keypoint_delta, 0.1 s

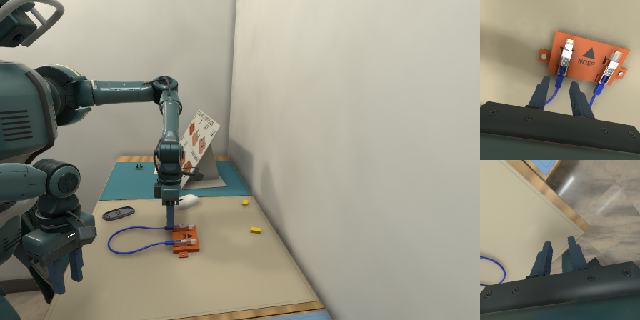R -301 417 492, 1 100 1, -39 1 -92, 28. L -178 458 826, 0 100 0, 22 0 -97, 35. Base. Camera 508, 2 30 95, 100 -7 0

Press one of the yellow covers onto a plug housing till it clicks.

R500500500 L523475505512500495516501505
